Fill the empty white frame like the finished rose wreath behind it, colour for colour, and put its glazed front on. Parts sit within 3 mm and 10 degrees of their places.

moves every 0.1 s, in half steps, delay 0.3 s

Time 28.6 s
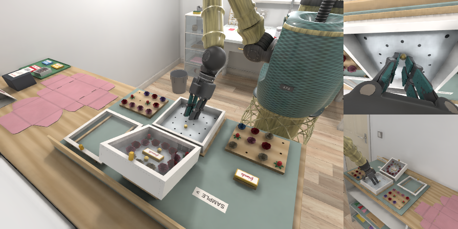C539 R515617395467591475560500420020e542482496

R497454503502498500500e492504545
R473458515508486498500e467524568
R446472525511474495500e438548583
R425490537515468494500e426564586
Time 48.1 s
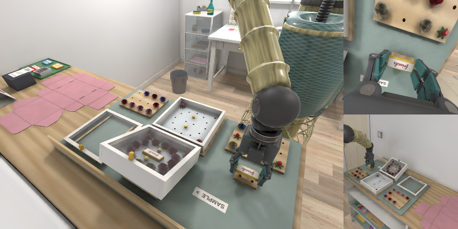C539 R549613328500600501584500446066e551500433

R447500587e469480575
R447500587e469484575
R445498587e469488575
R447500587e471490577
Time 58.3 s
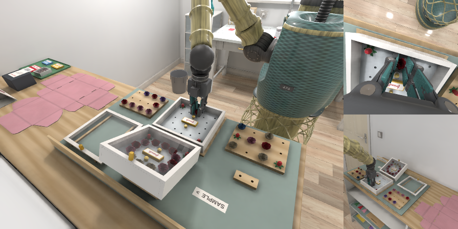C539 R522618404500600501584500446020e533488499

hold
R502498500
R502494500
R504476499
R511454493e511490518
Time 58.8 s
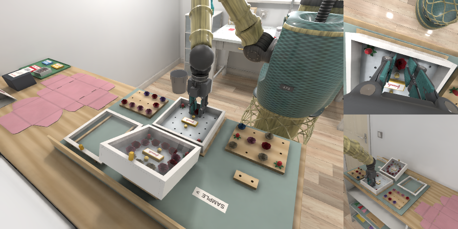C539 R522618404500600501584500446031e533489499

R538446478e521484503
R565452462e534476477
R584470449e538474454
R593490444500500500503e539478439
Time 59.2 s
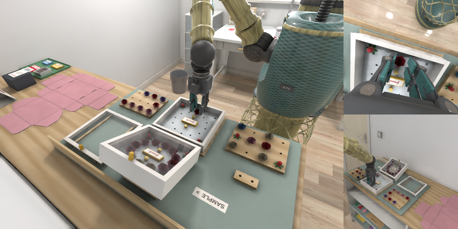C539 R523613403501600501584500446031e535487501

R593504444e537484433
R594506446e537486431
R593506444e539488431
R593508444e541490430
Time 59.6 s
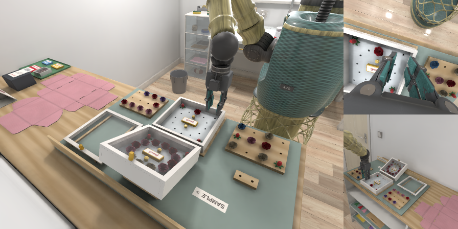C539 R540606393500600501584501446032e543482493

R593510444e543494430
R593508444e543494432
R592508447
R583510451
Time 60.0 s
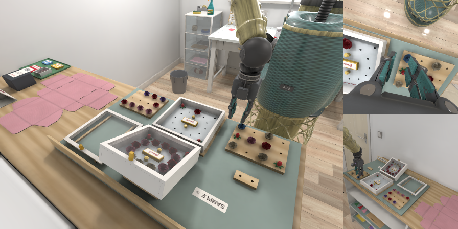C539 R560608381500600501584501446034e552479477

R559516465
R534520479
R513514493
hold
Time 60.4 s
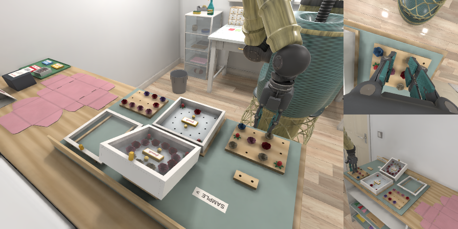C539 R579609369499600501584501445034e563477462

R500500500
hold
hold
hold
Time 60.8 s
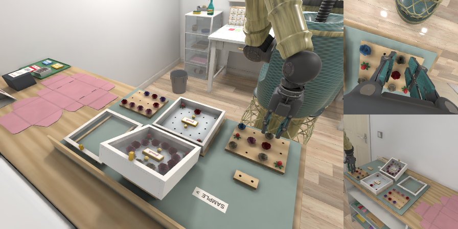C539 R584612367500600501584501445034e566478457

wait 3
R500500500
hold
hold
R500520500
R500536500
R500532500e491514482
R500518500e489510490
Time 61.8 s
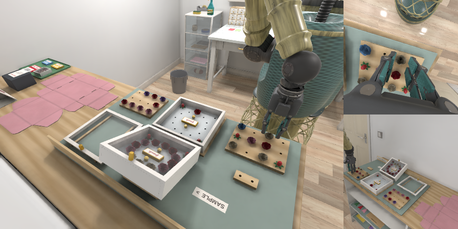C539 R583612367500600501584500446034e565478457

R499508502e497504495
R500504502e501500496
R502502500e500500498
Re500502500
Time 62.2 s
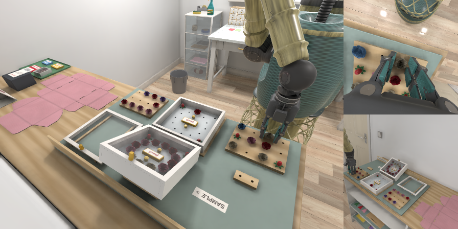C539 R583619367500600501584500446034e564480454

hold
R500500500500500500485
hold
hold
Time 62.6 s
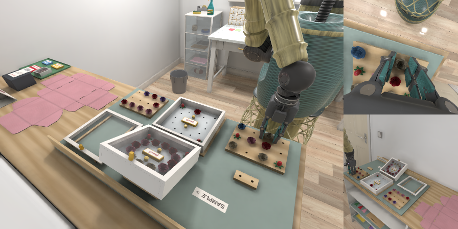C539 R583619367500600501584500445034e564480453

hold
R500496500
R502474500
R496452501
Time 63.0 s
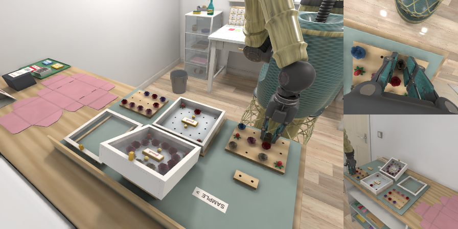C539 R583619367500600501584500446024e564480453

R464442505
R430446507
R405468507
R395486509e441518535
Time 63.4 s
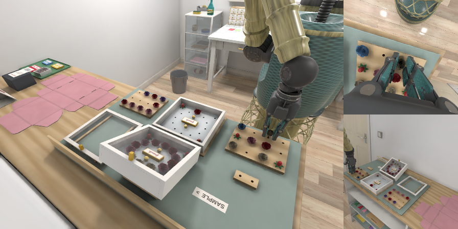C539 R583614367500600501584500446021e564479457

R391498508
R391502510
R391500510
R393498510e450526524
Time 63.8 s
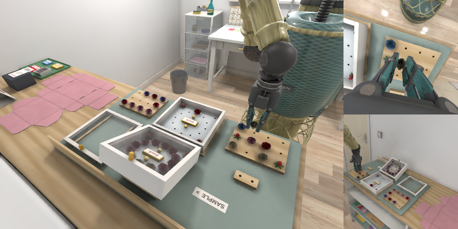C539 R564606368501600501584500446020e554480467

R391500508e448530523
R391502508
R391502510
R395504509
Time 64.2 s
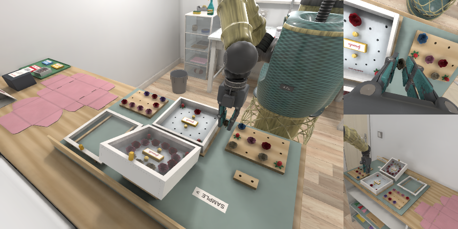C539 R540606371501600501584500446020e542486473

R399518508e457536508
R411532507
R442538506
R476534502
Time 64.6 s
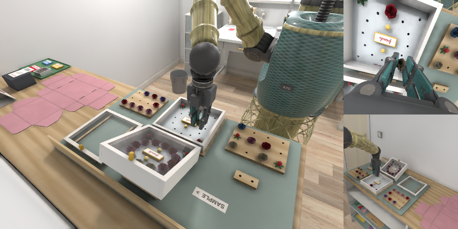C539 R516607373501600501584499446020e533492478

R496518499
hold
R500500500
hold
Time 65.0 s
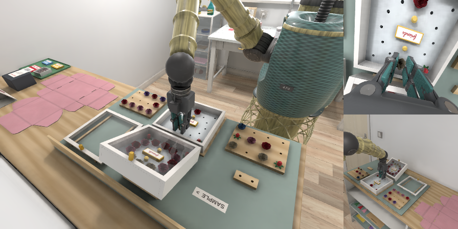C539 R503614375501600501584499446020e526499477

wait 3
R502502500
R501506498
R501508498
R502510500
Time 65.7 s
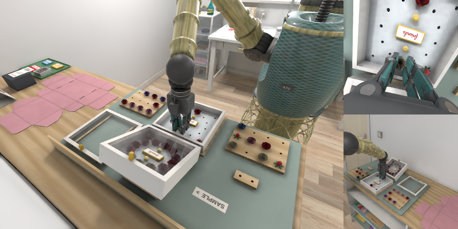C539 R502615375500600501584500446020e526499477

R500512502
R500512500
R502508500
R502502500
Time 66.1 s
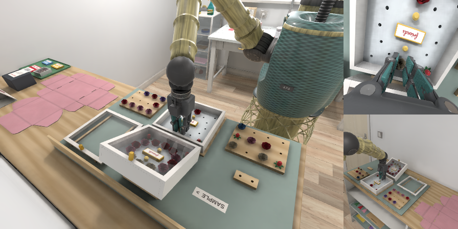C539 R503617374500600501584500446020e526499476

hold
hold
R500500500500500500510
hold
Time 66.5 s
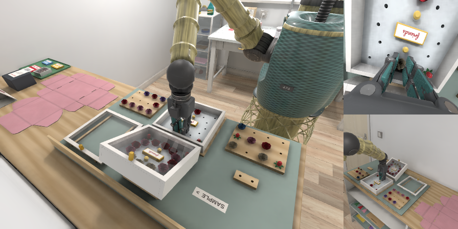C539 R503619375500600501584500446020e525500475

hold
hold
R502496500
R504476499
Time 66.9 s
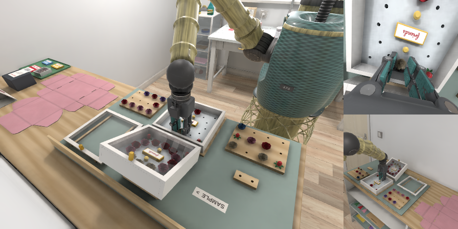C539 R503619375500600501584500446031e525500475

R510454498502502500500e510486514
R530448495501514498500
R551458492501530498500
R573474488503536497500
